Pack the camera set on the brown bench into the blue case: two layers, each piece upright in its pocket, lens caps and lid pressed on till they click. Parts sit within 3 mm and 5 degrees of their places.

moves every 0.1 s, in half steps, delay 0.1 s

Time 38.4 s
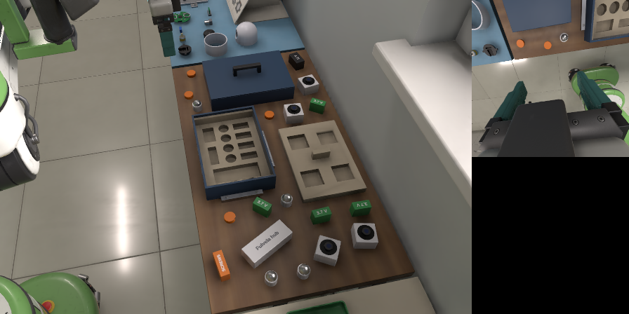C552 R451656470500600500523500403094e377607435

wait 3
Re500496500
Re500494500
Re499494501
hold
Re497490500
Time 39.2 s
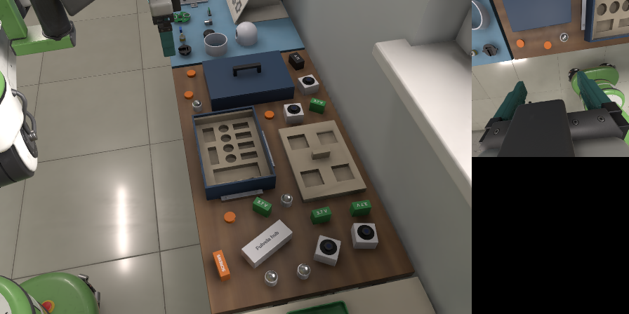C552 R451656470500600500523500403094e377606435

hold
R500500500e497484500
Re497484500
Re499480499
Re500484500
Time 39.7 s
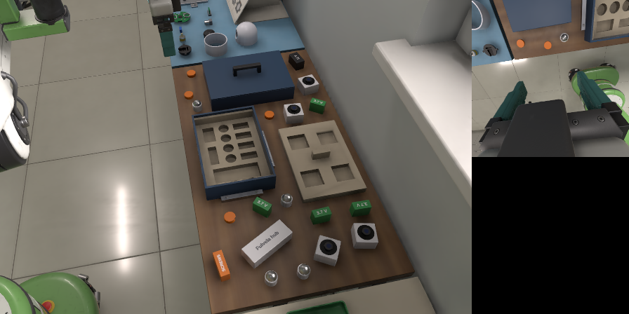C552 R451656470500600500523500403094e377602435

Re499486499
Re499486499
Re500482497
Re500480497
Re500480497
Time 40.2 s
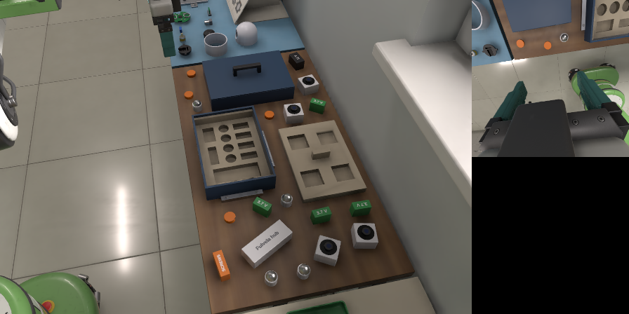C552 R451656470500600500523500403094e376598435

Re501480499
Re501482499
Re501484499
Re501484499
Re501484499
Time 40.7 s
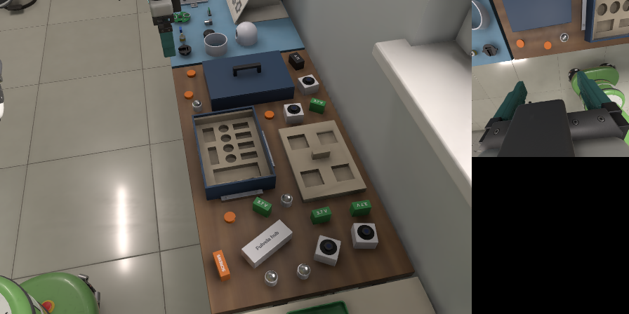C552 R451657470500600500523500403094e377593434

Re500484497
Re503484497
Re503482497
Re503482497
Re503484497
